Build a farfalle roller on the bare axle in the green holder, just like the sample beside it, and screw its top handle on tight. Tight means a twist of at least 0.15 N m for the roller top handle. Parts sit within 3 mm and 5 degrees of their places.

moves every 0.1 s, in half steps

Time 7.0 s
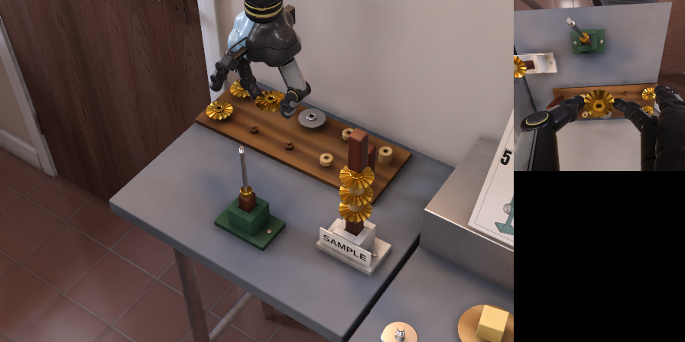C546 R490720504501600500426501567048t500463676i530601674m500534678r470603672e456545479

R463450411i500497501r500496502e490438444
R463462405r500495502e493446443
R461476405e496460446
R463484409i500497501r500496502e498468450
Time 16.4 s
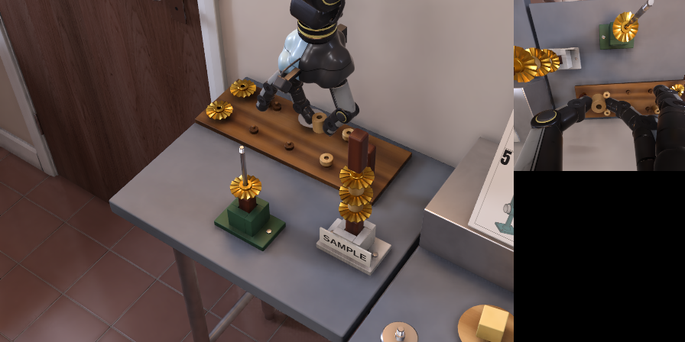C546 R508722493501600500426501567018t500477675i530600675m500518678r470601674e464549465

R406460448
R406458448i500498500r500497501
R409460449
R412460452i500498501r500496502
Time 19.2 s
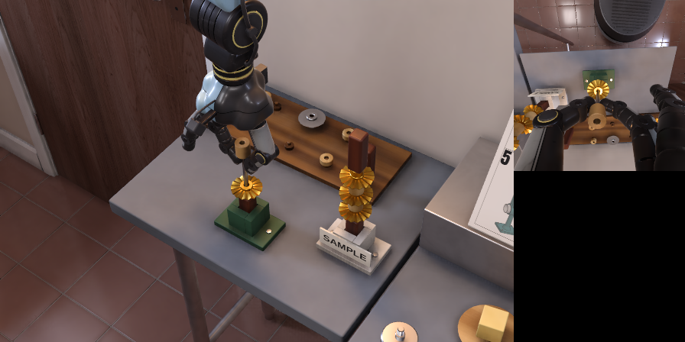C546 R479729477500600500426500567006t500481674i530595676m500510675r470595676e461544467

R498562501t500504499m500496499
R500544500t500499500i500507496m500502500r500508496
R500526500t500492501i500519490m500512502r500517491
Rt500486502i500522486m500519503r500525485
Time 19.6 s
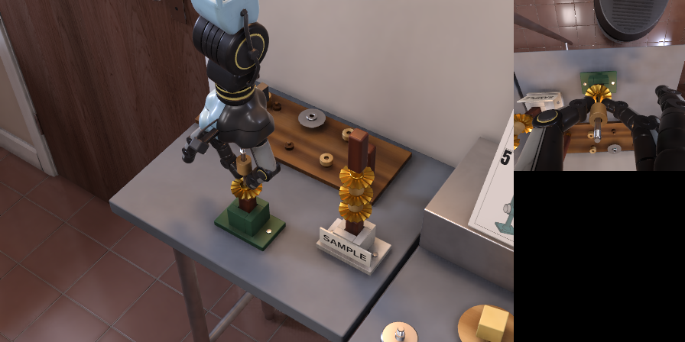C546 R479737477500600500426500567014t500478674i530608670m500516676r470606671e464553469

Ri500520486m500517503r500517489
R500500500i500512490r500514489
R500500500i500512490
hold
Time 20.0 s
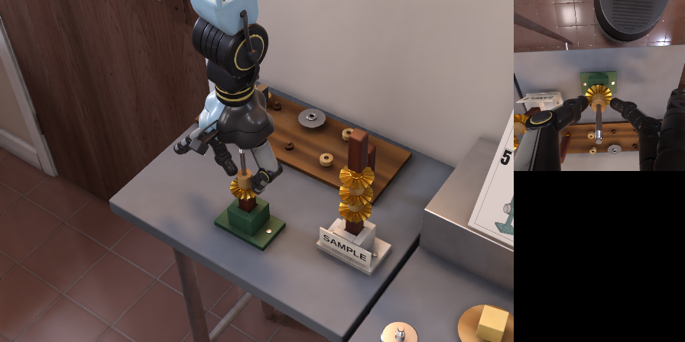C546 R479737477500600500426500567037t500469676i530623659m500529678r470623658e464553470

Ri500504496m500501500
hold
R500490500t500497500m500504500
R500470500t500493500m500507500
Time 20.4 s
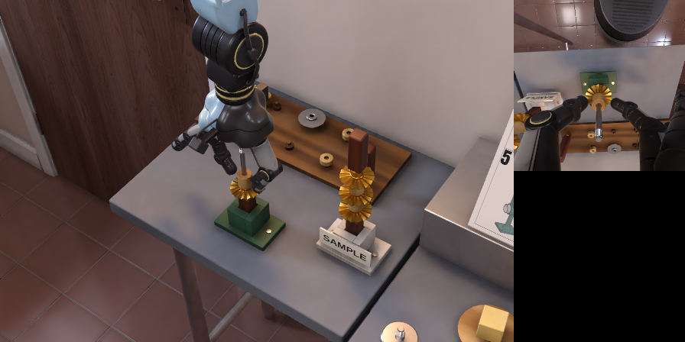C546 R479736477500600500426500567041t500467676i530624657m500531678r470624657e464553470

R501442504t500490500m500510500
R503416509t500488500m500511500
R506400519t500490500m500509500e460412482
R511394532
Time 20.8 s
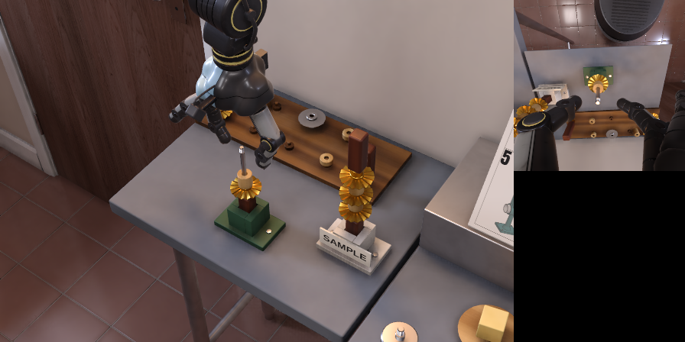C546 R480719479501600500426500567064t500456676i530624657m500543678r470624657e459539467

R514398548
R519404561
R523414574
R528422581
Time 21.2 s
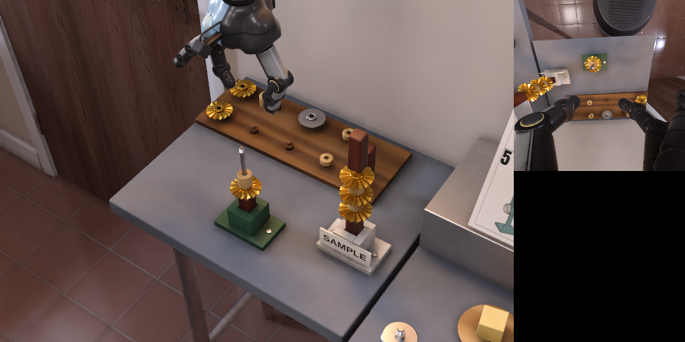C546 R484700492501600500426500567067t500454676i530624657m500544678r470624657e449524466

R527432590
R522442596
R508462603
R493486608
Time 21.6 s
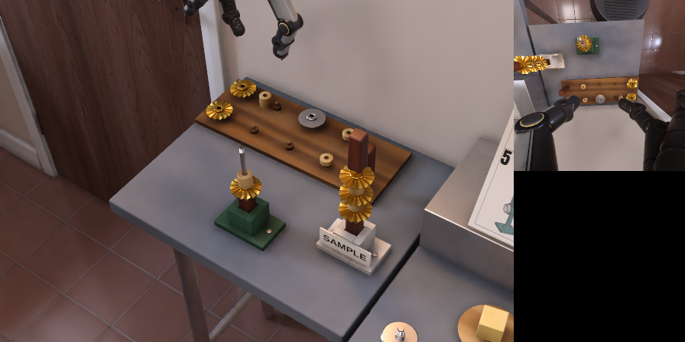C546 R487689512500600500426500567067t500454676i530624657m500544678r470624657e444520471

R476518603e483526575
R462546593
R453566579500500500500
R447576569
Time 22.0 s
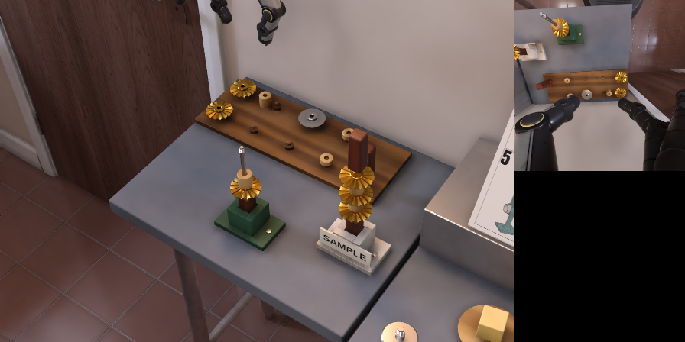C546 R480699530500600500426500568068t500454676i530624657m500544678r470624657e441528487

R446582559
R445586555
R447590550
R452594546
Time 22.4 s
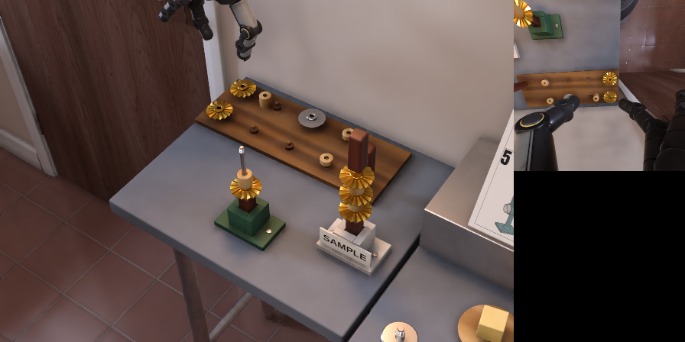C546 R470717541500600499426500567068t500454676i530624657m500544678r470624657e440541501

R458600538
R468604530
R476606523
R484606514
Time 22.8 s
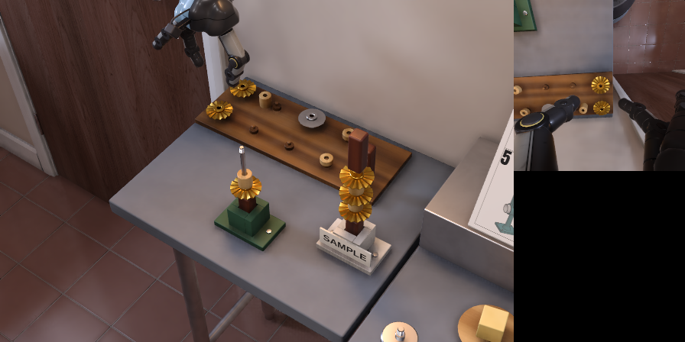C546 R464738547500600499426500567068t500454676i530624657m500544678r470624657e440558513

R490592508
R496568501
R500540500
hold
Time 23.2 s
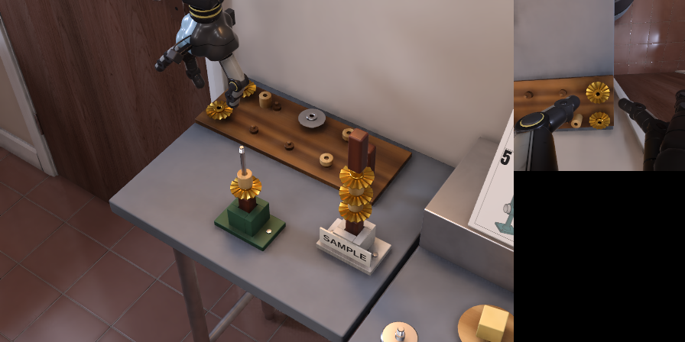C546 R463751548500600500426500567068t500454676i530624657m500544678r470624657e441572517

hold
R502498499
hold
hold
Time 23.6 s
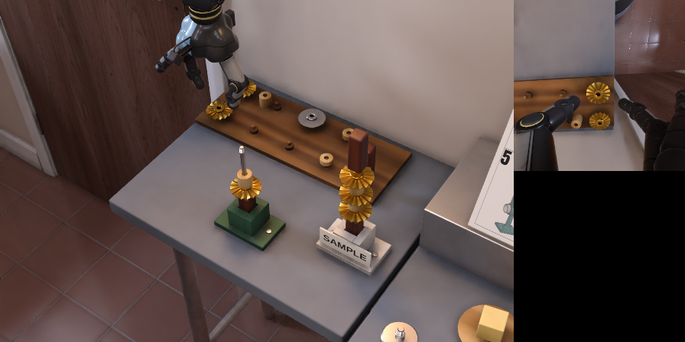C546 R463751548500600500426500567068t500454676i530624657m500544678r470624657e441572517

hold
R503514501500502500500
R504532501
R504546499
R502548499t500502500m500498500
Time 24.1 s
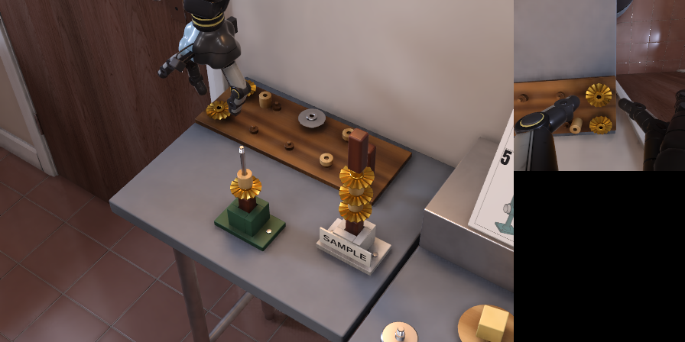C546 R464756548500600500427500568068t500454676i530624657m500544678r470624657e442577517

R500538500t500505500m500495500
R500528500
Rt500505500m500495500
Rt500505500m500495500
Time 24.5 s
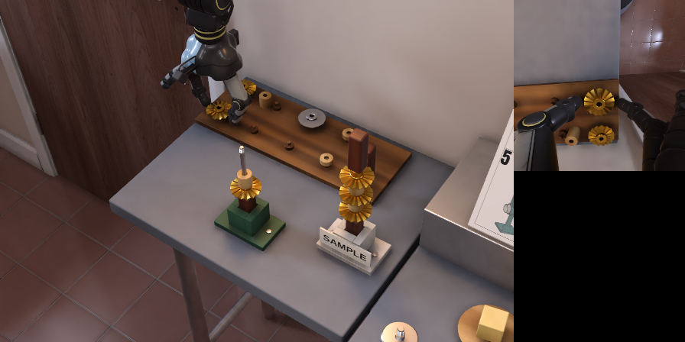C546 R464762548500600500427500568059t500458676i530624657m500540678r470624657e443583518

Rt500505500m500495500
R497500499t500505500m500495500
Rt500505500m500495500
Rt500501500m500499500
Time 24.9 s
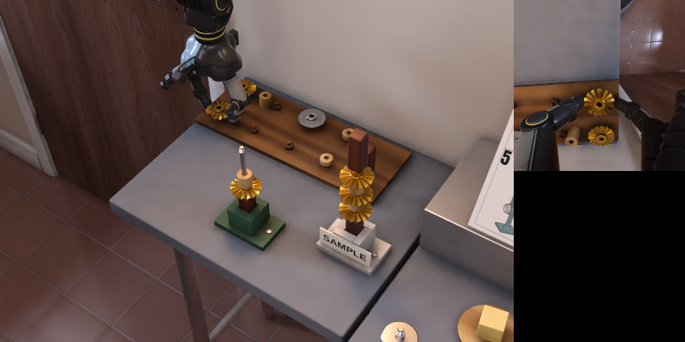C546 R464762548500600500427500568050t500462676i530624657m500535678r470624657e442583518

R500500500t500503499i500499501m500495499r500499501
Rt500506498i500494505m500490497r500493506
Rt500508498i500493506m500487497
R500490500i500492506m500488497r500492506
R500472500t500508498i500492506r500492506
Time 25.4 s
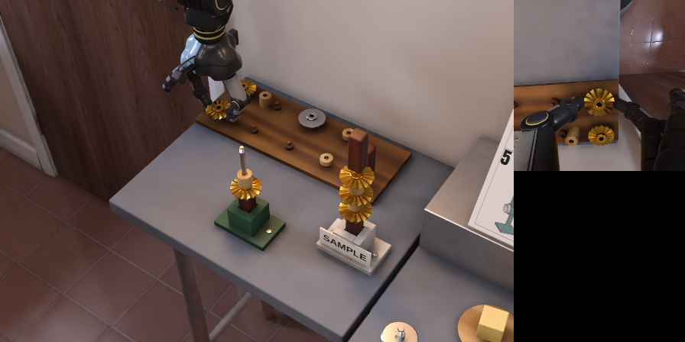C546 R464761548500600500427500568048t500463676i530617663m500534678r470616664e442583518

R502444495i500492506r500492506
R504420486i500492505r500492505
R508408468i500492505r500492505e495410479
R513410445i500492505r500492505e503410465
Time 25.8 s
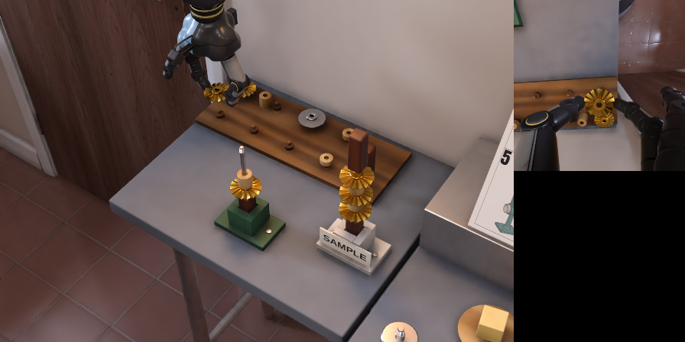C546 R465745544501600500427500568048t500463675i530607669m500534678r470607670e442569515

R517418427498500501500i500492505r500492505e513416451
R520426417i500492505r500492504e522422440
R521432413i500492504e522428435
R520434411e521432432
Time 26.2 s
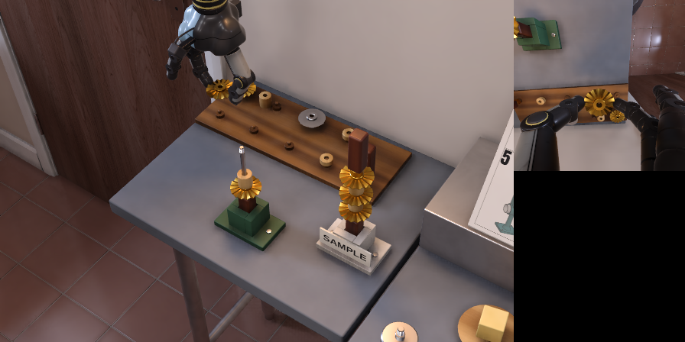C546 R468731527501600500427500568048t500463675i530598675m500534678r470598675e445552504

R522438408r500496501e520436430
R523442406t500508499i500498501e520440428
R524450403e521448425
R523456399e522454421
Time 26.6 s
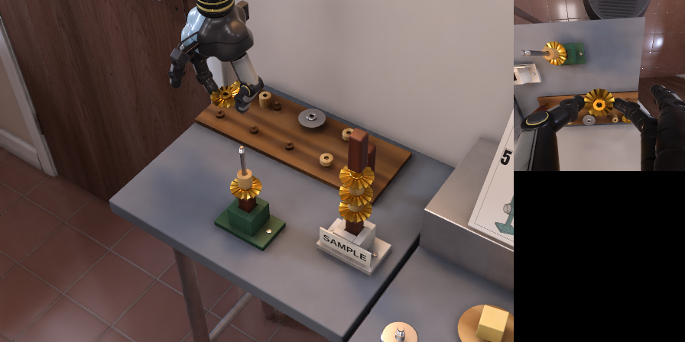C546 R472720508500600500427500568048t500463676i530595676m500534678r470594676e448540489

R524462397e523460418
R523468395e522466416
R524474397500500500500
R523478401
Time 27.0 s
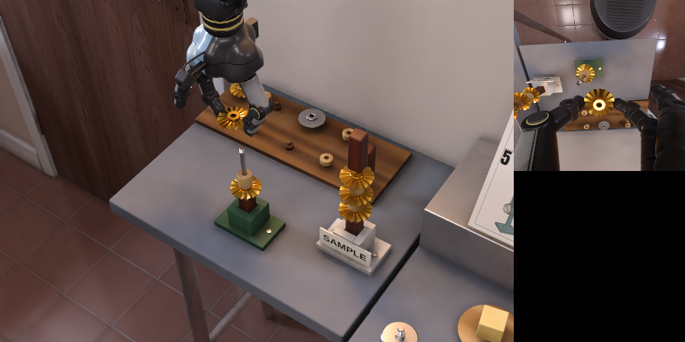C546 R476713487500600500427500568048t500463676i530595676m500534678r470594676e453533472

R519488420
R510506450
R505516477
hold
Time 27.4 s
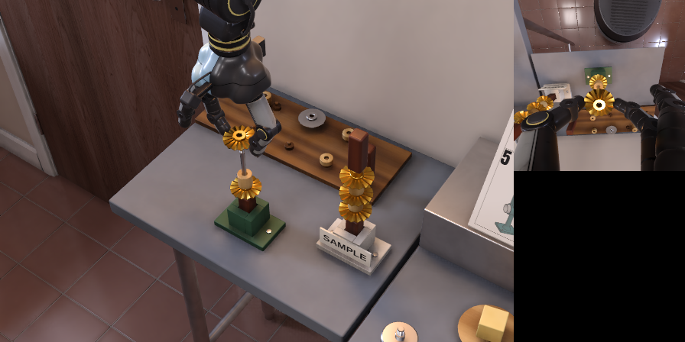C546 R479714477500600500426500568048t500463676i530595676m500534678r470594676e456532463

hold
hold
hold
hold
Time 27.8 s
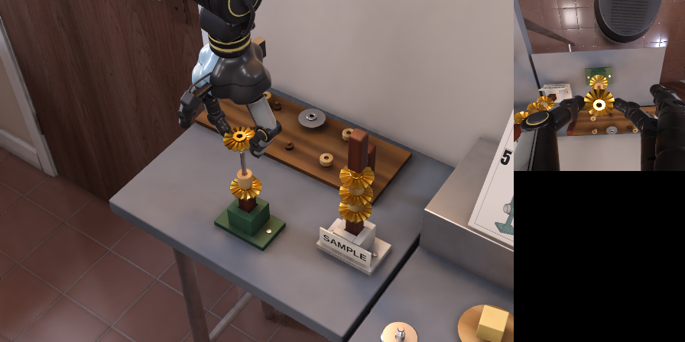C546 R479714477500600500427500568048t500463676i530595676m500534678r470594676e456533463

R500504500
R501508497
R502512499
R502510499
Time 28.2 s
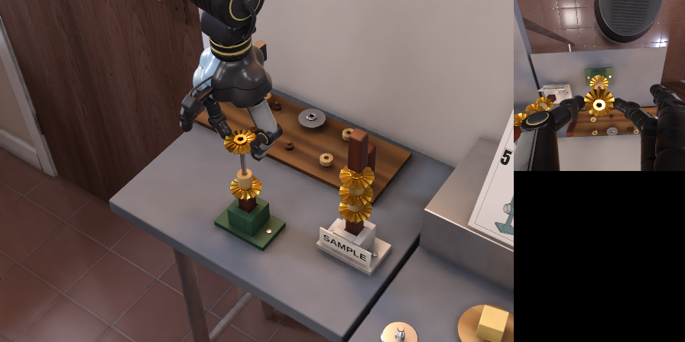C546 R479716477500600500427500568048t500463676i530595676m500534678r470594676e457534463

R500510500
R500510500
R500510500
R500508500
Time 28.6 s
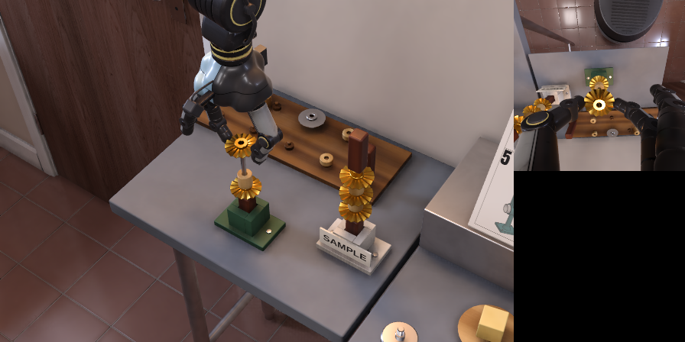C546 R479718477500600500427500568048t500463676i530595676m500534678r470594676e458536464

R500506500
hold
hold
hold
R498518501
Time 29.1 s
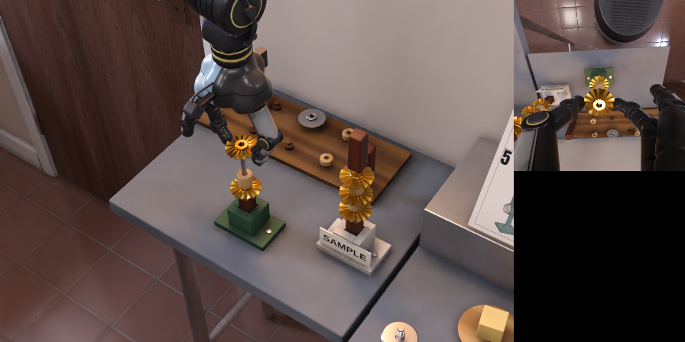C546 R479719477500600500427500568048t500463676i530595676m500534678r470594676e458537465

R498540501
R500558500
R500560500t500506499m500491498
R499546498t500502500m500497500
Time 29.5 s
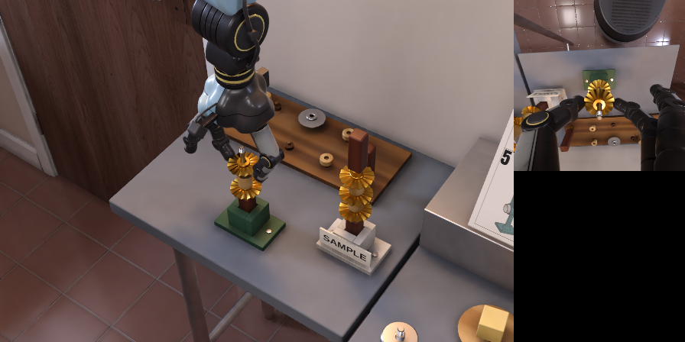C546 R479730477500600500427500568048t500463676i530595676m500534678r470594676e462546468

R497526499t500499500m500501500
R500510500
Rt500499500
Rt500499500m500501500
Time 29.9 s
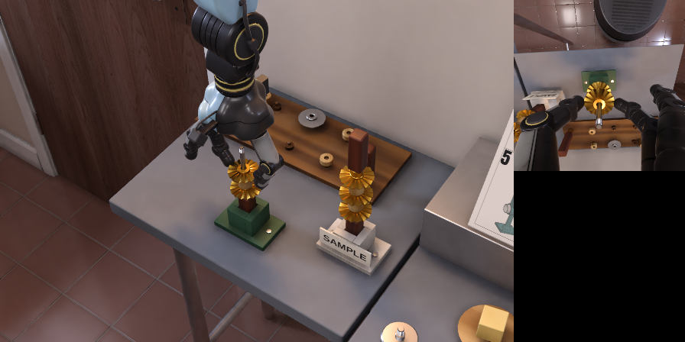C546 R479732477500600500427500568052t500461676i530595676m500536678r470594676e463549469

Rt500497500i500504498m500503500r500504498
Rt500492500i500512494m500508500r500512494
Ri500518489m500508500r500516491
Ri500518489r500521488
Ri500516489r500514491
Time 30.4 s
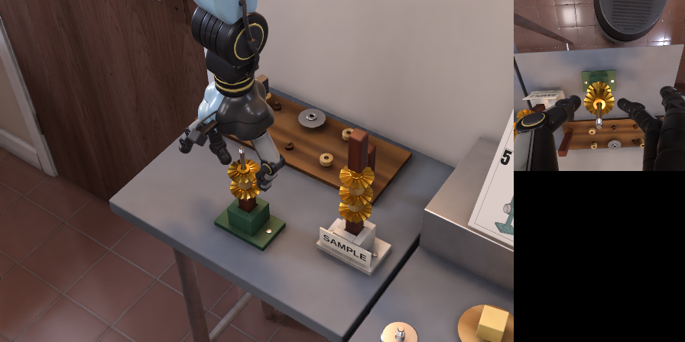C546 R479732477500600500427500568066t500455676i530611667m500543678r470610668e463549469

R501490502i500512491r500511492
R501472504i500508493r500507494
R507466521501494497500r500507495
R517476549507482496500
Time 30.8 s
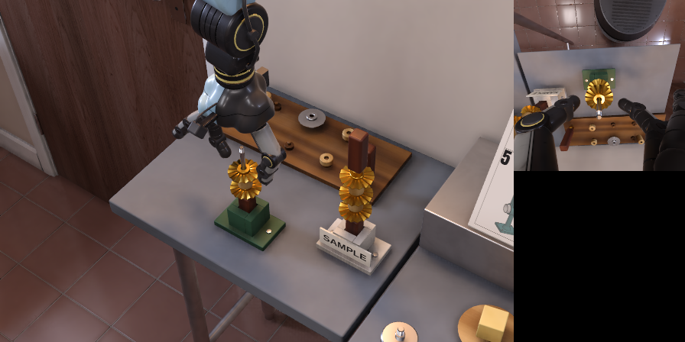C546 R480728478501600500426501567067t500454676i530623658m500544678r470623658e461545468

R524492576511470494500
R531498591514466493500
R532498595514464493500t500504500m500497500
R530500595514464493500t500507500i500501500m500493500r500502498
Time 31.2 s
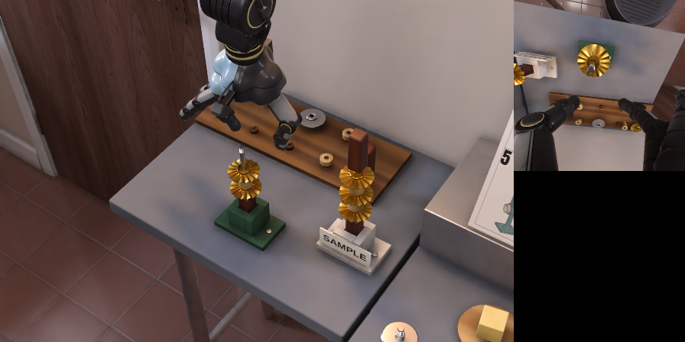C546 R485727495504600509413500549067t500454676i530624657m500544678r470623659e462546468

R525506597514464493500t500510500m500490500
R519512599516466492500t500512500m500488500
R512518597517466494500t500503499i500499501m500496499r500501498
R506524597518464496500t500501500m500499500r500502498
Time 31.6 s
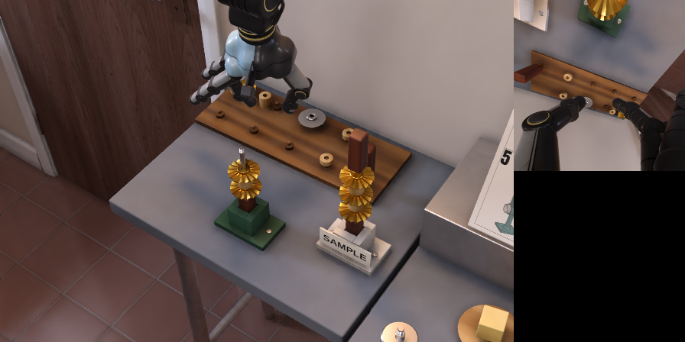C546 R490729515505598519403500526045t500464676i530625657m500533678r470622659e465553467

R501532597518464498500t500502500m500499500
R496540599519464500500t500502500m500498500
R489544599517466501500t500505499i500497502m500493499r500502498
R485546600517466501500t500502500i500500499m500498500r500504497e530602477
